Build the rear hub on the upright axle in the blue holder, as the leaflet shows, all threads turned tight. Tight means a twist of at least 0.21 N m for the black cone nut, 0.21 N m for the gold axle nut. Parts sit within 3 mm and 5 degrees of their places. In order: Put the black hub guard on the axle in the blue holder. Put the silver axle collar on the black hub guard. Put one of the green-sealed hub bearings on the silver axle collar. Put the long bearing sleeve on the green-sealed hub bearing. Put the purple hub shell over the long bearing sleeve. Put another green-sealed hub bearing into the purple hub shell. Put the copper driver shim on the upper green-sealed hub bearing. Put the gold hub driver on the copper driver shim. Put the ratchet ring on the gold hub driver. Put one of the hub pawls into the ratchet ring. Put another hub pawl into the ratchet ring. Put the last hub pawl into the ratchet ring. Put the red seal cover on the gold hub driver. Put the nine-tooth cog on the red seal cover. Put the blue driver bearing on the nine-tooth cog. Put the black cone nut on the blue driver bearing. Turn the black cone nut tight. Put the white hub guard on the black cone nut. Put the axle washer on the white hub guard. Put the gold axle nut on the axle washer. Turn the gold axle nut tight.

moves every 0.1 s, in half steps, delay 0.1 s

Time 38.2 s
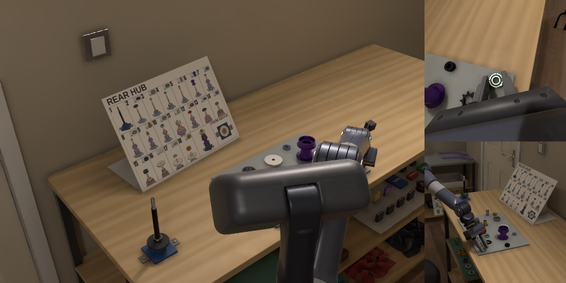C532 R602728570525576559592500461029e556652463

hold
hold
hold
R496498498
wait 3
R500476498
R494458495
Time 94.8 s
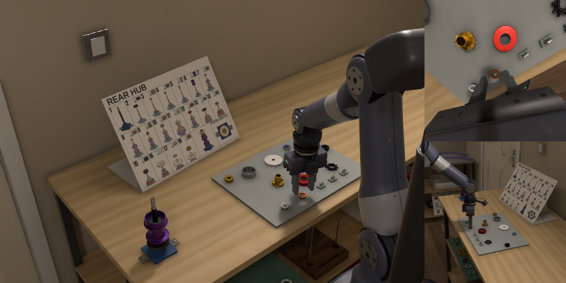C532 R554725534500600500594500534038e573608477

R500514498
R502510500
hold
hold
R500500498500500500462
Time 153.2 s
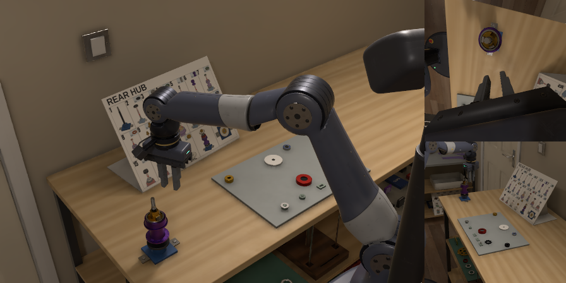C532 R468692507500600500412500547024e542615468

R579510534500536500500
R579512532500536500500
R579512532500536500500
R577512532502536500500
R577512532502534498500
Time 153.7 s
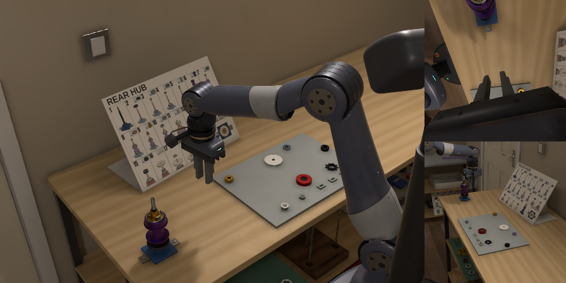C532 R489696516499600499433500574024e554610468

R579512534500534498500
R577512534500536500500
R577512532500536500500
R577512532500536500500
R577512532500534498500
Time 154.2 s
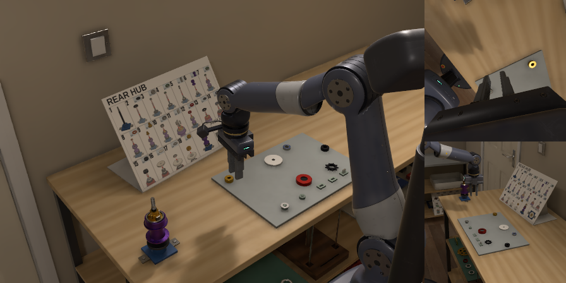C532 R512700526499600500464500593024e564607469

R577512534500534498500
R575512532500536500500
R577512532500536500500
R577512532500534498500
R577512532500534498500
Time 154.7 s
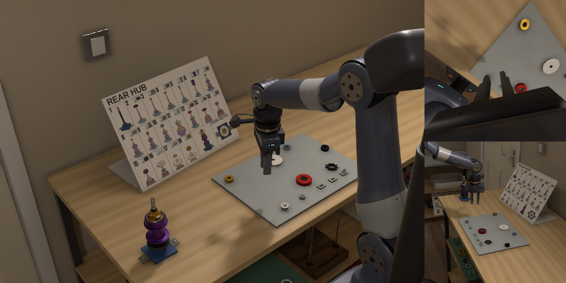C532 R531703534500600499494500600024e570606470

R577512534502536500500
R575512534502536500500
R577514532500536498500
R577514532500536498500
R577514532500536500500
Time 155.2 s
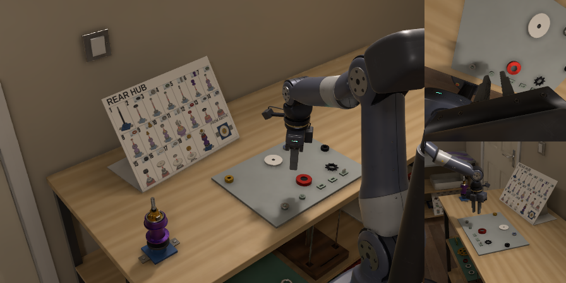C532 R554708544500600500531500595024e575607475

R575512532500534500500
R577512534500534498500
R575512532500536498500
R577514532500536500500
R575514532502536500500
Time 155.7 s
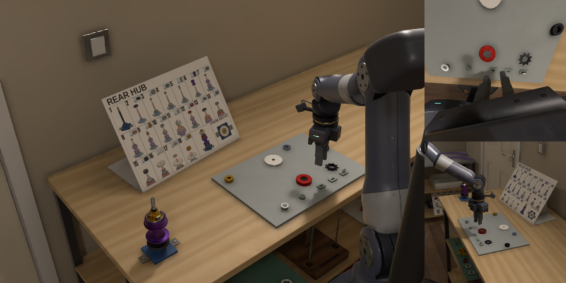C532 R573711552500600500558501581024e581609482

R575516534502536498500
R571520531500532498500
R552528521500524500500
R529534511500514500500
R512522503
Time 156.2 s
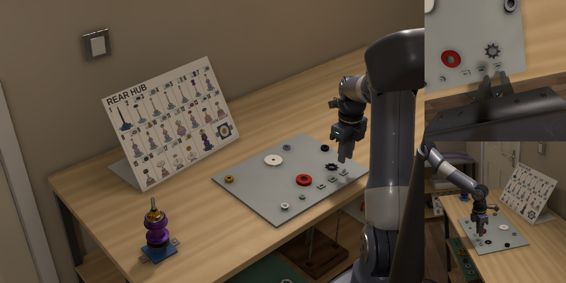C532 R590718560499600500579501561024e587613490

hold
hold
hold
R500500500
R500502500
R500516500
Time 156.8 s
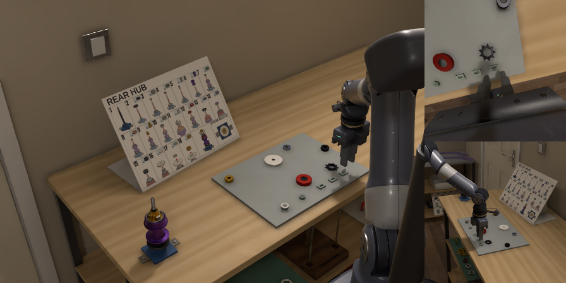C532 R591719560500600500579500561024e587614491

R500532498
R500532498
R500524498
R500518500
R500512500
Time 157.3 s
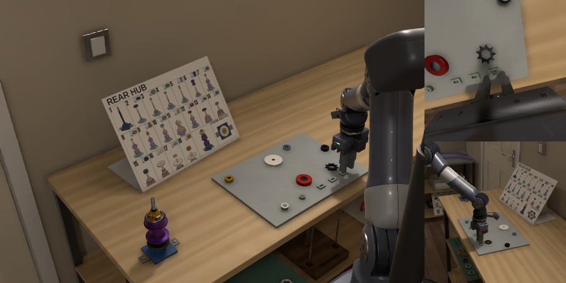C532 R591727560500600500579500561024e587616494

hold
R500500498
R500500498502502500476
hold
R500498500500500500500
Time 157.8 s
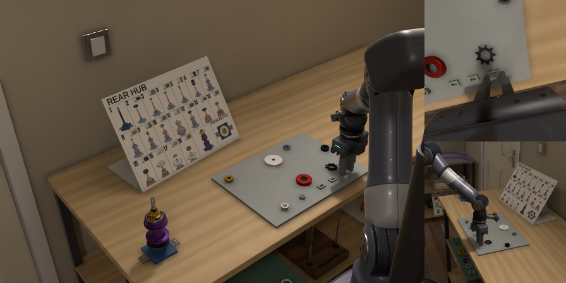C532 R591728560500600501580500561020e587616495

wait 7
R500498498
hold
hold
hold
R500480498
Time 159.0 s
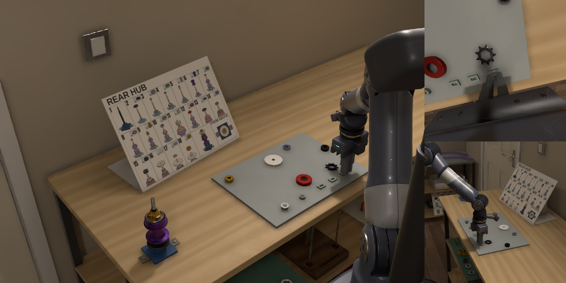C532 R591727560500600500579500561011e587616495

R494460495500502500500
R470456483500512500500
R441466470500524500500
R424480460500532500500
R418490455500534500500
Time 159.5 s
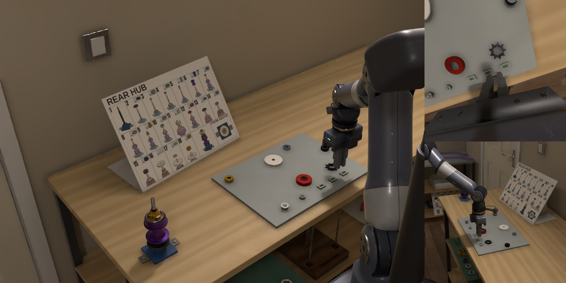C532 R580718554500600501588499547011e583611486

R416496455498534502500
R414496455500536502500
R414498455500536502500
R414496455500536502500
R414496455500536500500
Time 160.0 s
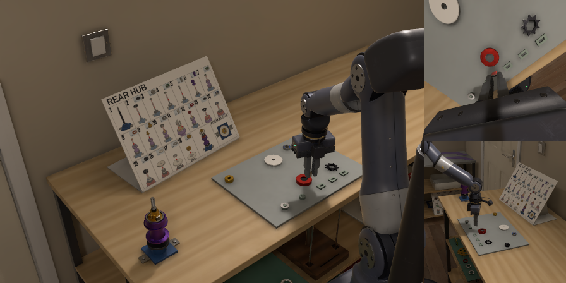C532 R556718542500600501599500515011e575608478

R416496455500536500500
R416496455498536502500
R416496455498536502500
R416494457500536502500
R414490457500536502500
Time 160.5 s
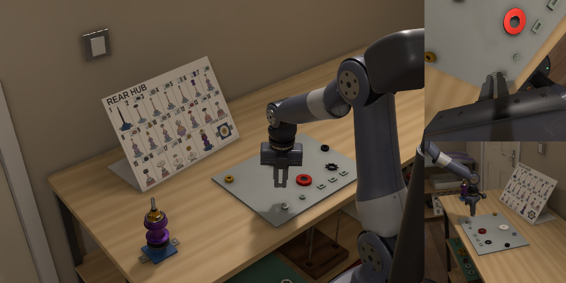C532 R533717530501600500598500481011e567607473

R414484455500536502500
R416480455500536502500
R416474455500536502500
R416472457500534500500
R414466457500536500500
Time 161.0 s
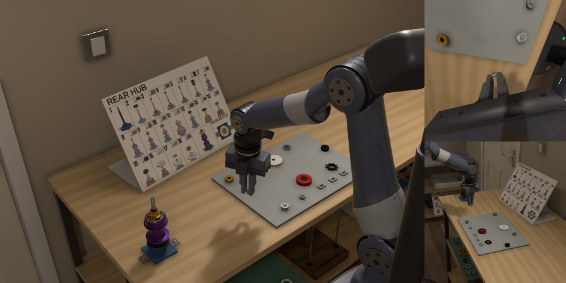C532 R507710517501600501585500447011e560608468

R416460457500536502500
R420454458498534502500
R422452458498534502500
R420450458500534500500
R420446458500534500500
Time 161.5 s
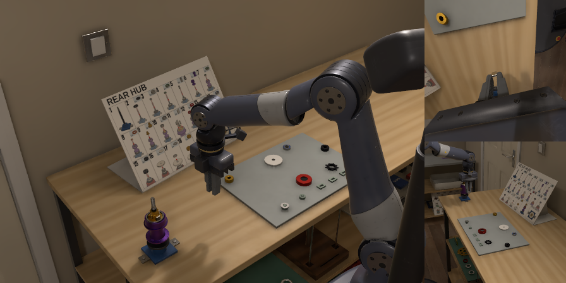C532 R486698507500600501565500424011e553609465

R422446460500534502500
R422448460500534502500
R422450458500534500500
R420454456500534500500
R418464455500534502500
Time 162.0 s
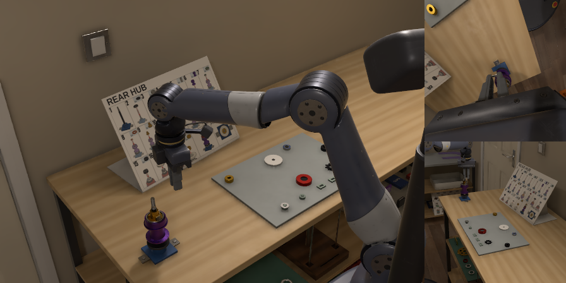C532 R464684495501600501538500407011e541615463

R422476460500534502500
R437492467498528500500
R454504475498520500500
R477504488500510502500
R494500495
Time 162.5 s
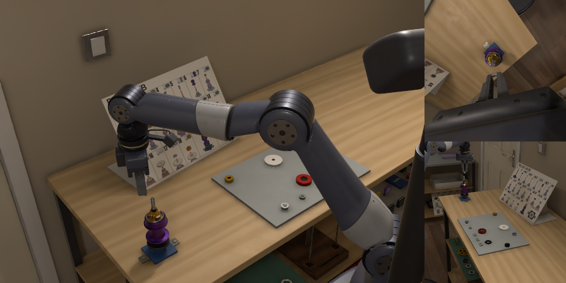C532 R448683487500600500516500401011e529623462

hold
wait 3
R504498500
R506498503
hold
hold
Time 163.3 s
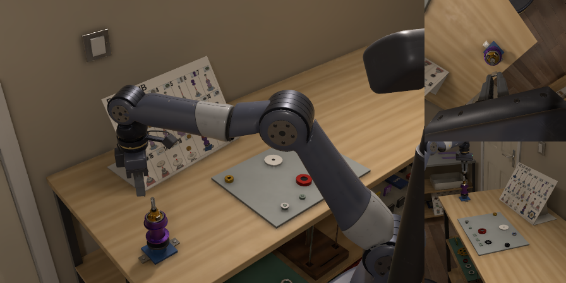C532 R449682487500600500517500401011e529622462

hold
R502520498
R504544500
R504558500496500500500
R506562501490500499500
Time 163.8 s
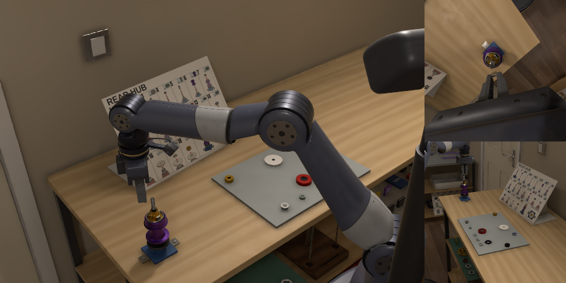C532 R449693487501600498517498401011e528623463

R506550501482500498500
R506534503478500498500
R504520502486500499500
R504510500
R502502500
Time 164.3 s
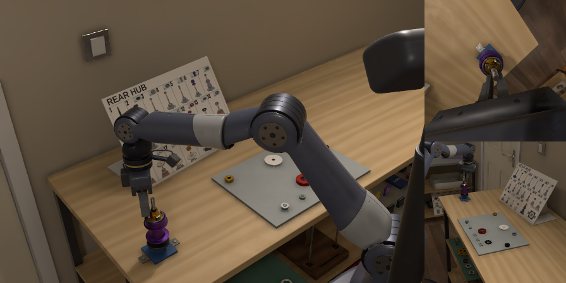C532 R449700488502599486516486402011e526626467

R502500502
R502500502508500501500
R504502498516500502500
R504500496518500504500
R504500496516500504500
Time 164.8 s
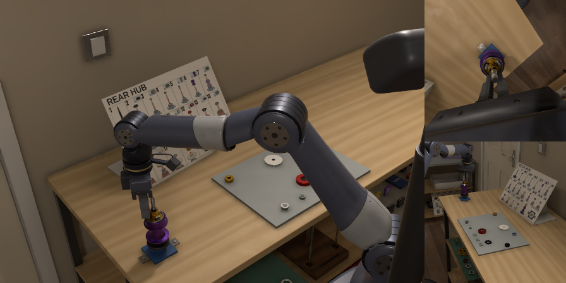C532 R449701488501600497517497401011e527624464

R502498498510500503500
R502500500504500500500
R502500500
hold
hold
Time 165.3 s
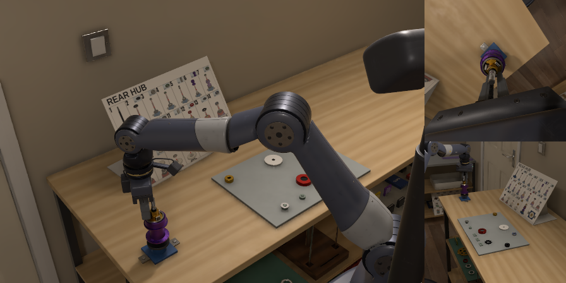C532 R449701488500600500517500401011e528624463

hold
R504500500500502500500
R504502500500506500500
R502502500
hold
hold
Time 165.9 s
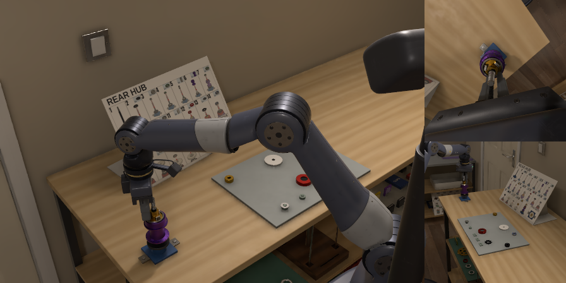C532 R449702488500600500514500401011e527624463

hold
R502498500500500500510
R502498500500500500508
hold
hold
R504484500
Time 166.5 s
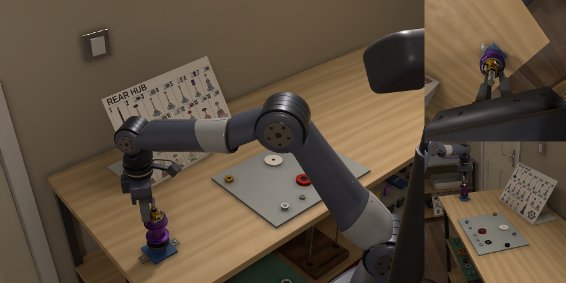C532 R449702488500600500514500401019e527624463

R504460500
R508436501500498500540
R516418504500494500540
R541428512500486500537
R572466522500474500500
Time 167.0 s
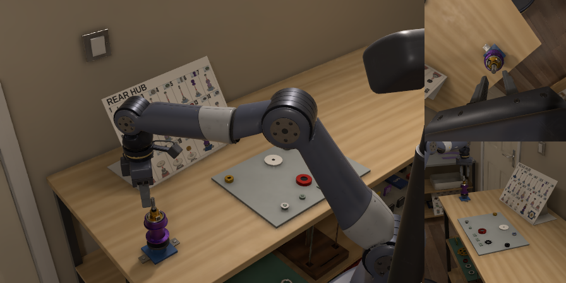C532 R456685490500600500522500402047e533619462

R592502528500468500500
R596518528500466500500
R598520526500464500500
R600522528500464500500
R598522528500466500500
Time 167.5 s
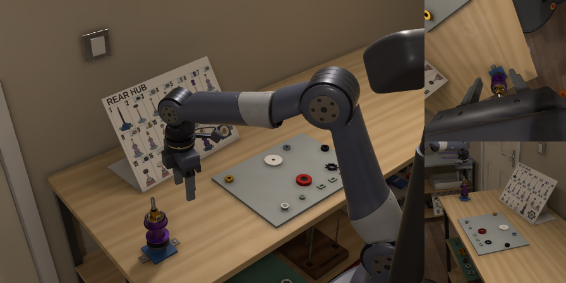C532 R479690496500600500550500413062e552609461

R594522528500466500500
R593522532500464500500
R593522536500464498500
R588522539500466498500
R586524543500466500500
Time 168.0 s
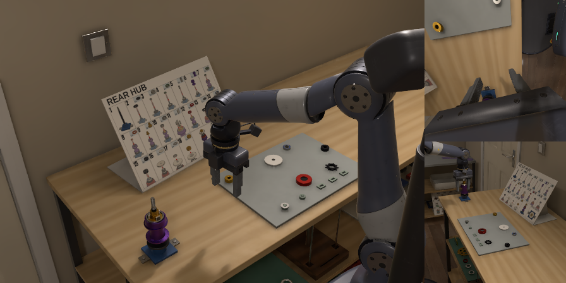C532 R504697505500600500576500435062e566604459

R582524547500464500500
R579522550502464498500
R575522554502466498500
R575524556500464500500
R572524562500464500500
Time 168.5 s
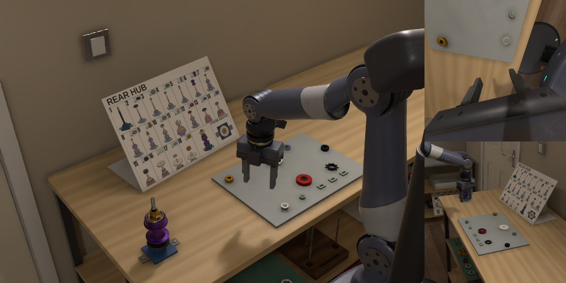C532 R525703519499600500593501463062e571604462

R570524563502464498500
R565524567502464498500
R563522567500466500500
R565524569500466500500
R565524571502464498500
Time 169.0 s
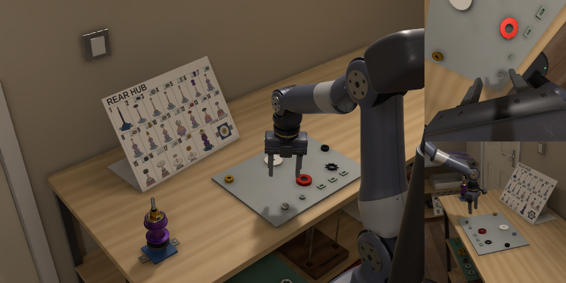C532 R544710538499600500600501496062e572606473

R563524569502464498500
R562528567500466500500
R551532553500472500500
R533538534502482498500
R514530516502492498500
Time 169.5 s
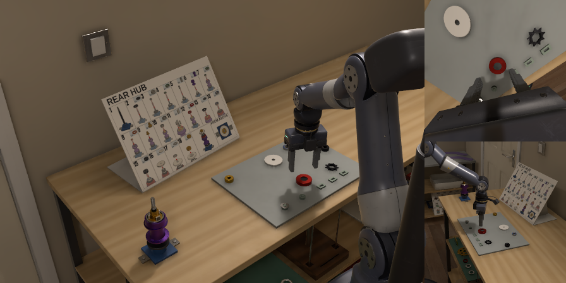C532 R558719553500600500597500523062e574612486

R504514504
hold
hold
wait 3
R498500498
hold
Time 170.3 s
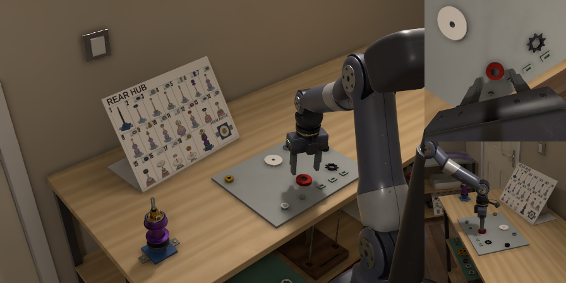C532 R558721554500600500597500524062e574612487

hold
hold
R502518498
R502534498
R500534500
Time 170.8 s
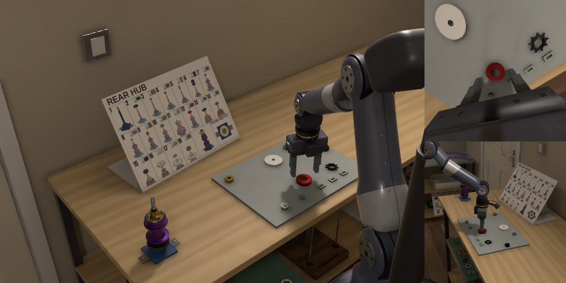C532 R558726553500600500597500524062e574614489

R500526500
R500520498
R502512498
hold
R500500500
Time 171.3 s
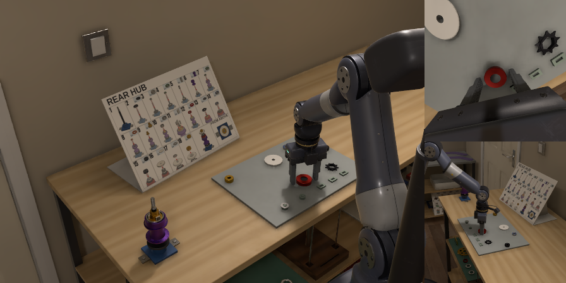C532 R558729553500600500597500524062e573615492

R500500500500500500460
R500500498500500500460
R500498498500500500460
R500498500500500500460
R502500500500500500490
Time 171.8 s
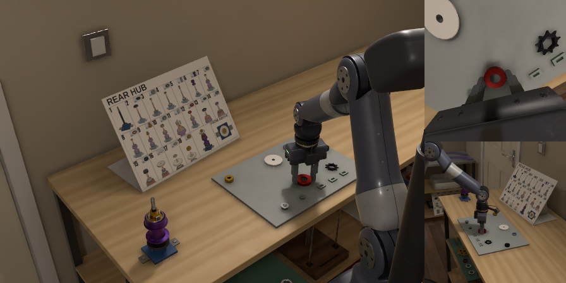C532 R558729553500600500597500524047e573615492

R502500498500500500490
R500498498500500500490
hold
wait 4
R502478500
R496456496500498500500
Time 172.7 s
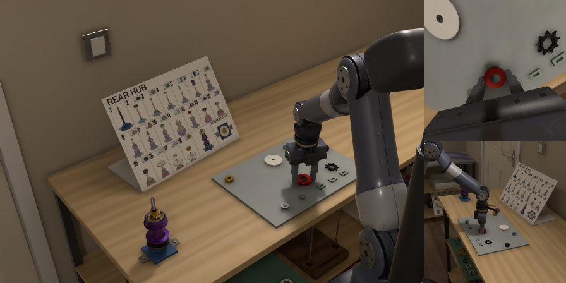C532 R558728553500600500597500524047e573615491

R468454479500490500500
R436466459500482500500
R417478447500476500500
R413488443500474502500
R412492441500476502500
